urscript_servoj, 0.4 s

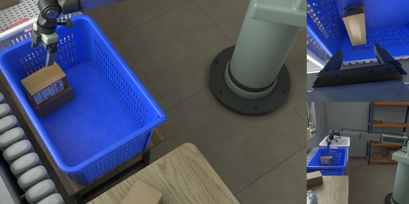R joints -35 93 243 241 5 -75 -15, 904 615 849, 22 25 -94, -76 65 0, 94. Camera 352 1481 2202, 7 -48 -87, -98 -19 3
servoj([-0.6070, 1.6264, 0.243, 0.241, 0.0843, -1.3019, -0.2597])
rq_move(0)

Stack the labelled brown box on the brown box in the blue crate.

halt
